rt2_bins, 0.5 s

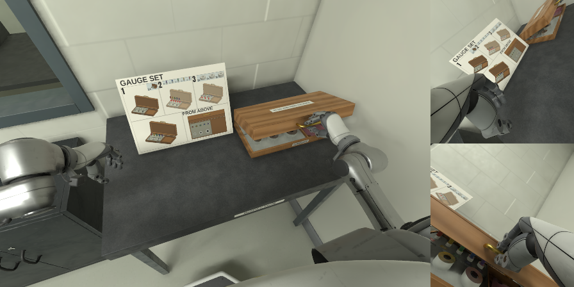R 531 -534 136, 75 0 -66, 66 0 75, 0, tips 17 40 135, 25 56 136, 6 55 135, -11 58 131. L 527 177 151, -1 0 -100, -82 57 0, 36, tips 14 -24 134, 25 -77 135, 6 -77 136, -11 -77 131. Base. Head -18 50. Camera 130 -25 670, 61 -20 -77, -31 -95 0

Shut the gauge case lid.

0 114 128 87 129 115 127 255 128 128 128 128 128 128 128 128 128 128 128 128 128 128 128 128 128 128 166 128 128 128 128 128 128 128 128 128 128 128 128 128 128 128 128 128
